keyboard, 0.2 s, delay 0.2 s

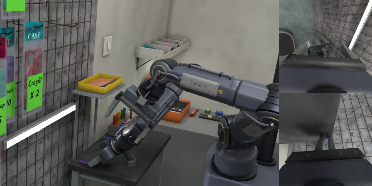R -113 695 1354, -67 70 24, -33 0 -94, 15. L -6 423 1077, -45 87 22, -82 -50 28, 110. Base. Camera 713, 3 28 96, 99 -10 0

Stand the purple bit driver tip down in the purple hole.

R> d1 r6 s1 x3
